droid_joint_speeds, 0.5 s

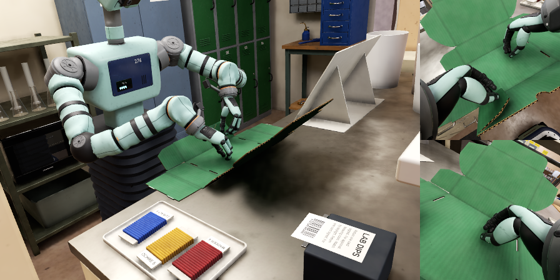R joints 52 27 -39 96 52 -84 89, 569 -30 18, 7 37 -93, 100 -2 6, 7, tips 13 29 104, 18 49 105, 3 49 105. L joints 54 42 -40 110 86 -100 103, 481 73 42, -25 -38 -89, -96 1 27, 6, tips 13 -30 105, 17 -49 105, 3 -49 105. Torso joints 265. Base. Camera 1175 -693 456, -65 65 -39, 73 68 -9

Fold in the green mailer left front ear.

[0.00, 0.00, 0.00, 0.00, 0.00, 0.00, 0.00, 0.87, 0.000, 0.000, 0.000, 0.000, 0.000, 0.000, -0.002, -0.003, 0.001, -0.18, 0.18, 0.23, 0.18, -0.15, 0.23, -0.20, 0.91, 0.001, 0.001, 0.002, 0.000, 0.000, 0.000, 0.000, 0.000, 0.000, 0.000, 0.000, 0.000, 0.000]
